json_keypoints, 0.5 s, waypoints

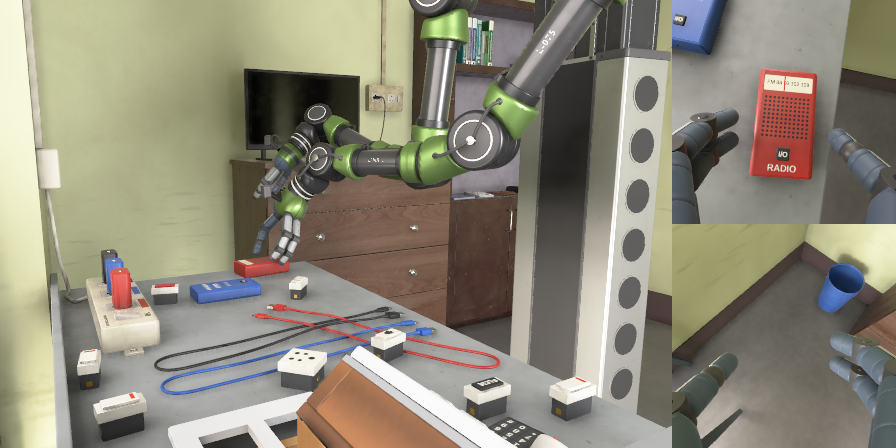R 372 -608 872, 40 -52 -76, -66 -73 15, 82, tips 0 -50 145, 12 49 146, -12 49 146. L 461 -311 764, 49 9 -87, 18 -98 0, 79, tips 0 49 146, 12 -48 147, -12 -48 146. Base. Camera 796 774 1003, -41 -90 -16, -91 42 0
{"right": {"points": [324.7, -545.3, 962.8, 406.3, -570.5, 864.3, 338.7, -645.0, 879.9], "thumb": [0.0, -50.3, 145.3], "index": [11.5, 48.6, 146.3], "middle": [-11.5, 48.6, 146.3]}, "left": {"points": [401.5, -321.6, 867.8, 469.5, -359.8, 764.0, 451.6, -262.0, 763.8], "thumb": [0.0, 48.6, 145.5], "index": [11.5, -47.7, 146.6], "middle": [-11.5, -48.3, 146.5]}, "base": [0.0, 0.0, 0.000]}

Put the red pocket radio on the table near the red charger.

{"right": {"points": [324.7, -546.1, 962.2, 406.3, -571.3, 863.7, 338.5, -645.8, 879.4], "thumb": [0.0, -50.5, 145.3], "index": [11.5, 48.9, 146.3], "middle": [-11.5, 48.9, 146.3]}, "left": {"points": [413.1, -320.7, 846.1, 481.9, -358.4, 742.4, 463.1, -259.9, 742.5], "thumb": [0.0, 48.8, 145.5], "index": [11.5, -48.2, 146.5], "middle": [-11.5, -48.7, 146.7]}, "base": [-0.1, -0.8, 0.000]}
